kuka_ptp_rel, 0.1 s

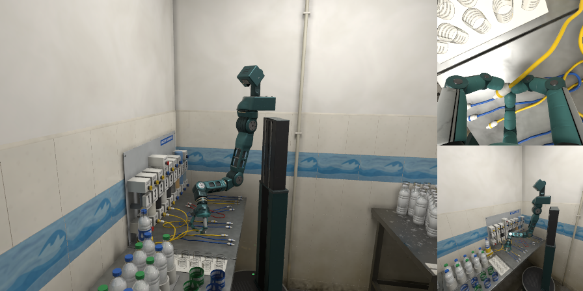R joints -23 9 86 47 -79 93, 418 250 84, 14 19 -97, 25 -96 -15, 10, tips 0 -19 137, 9 5 134, -9 5 135. Torso joints 827. Base. Camera 642 1611 849, -23 -95 -20, -97 23 1

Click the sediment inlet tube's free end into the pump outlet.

PTP_REL {A1 1.54, A2 -2.14, A3 4.75, A4 1.22, A5 -2.05, A6 -5.92}
GRIP(0.0)
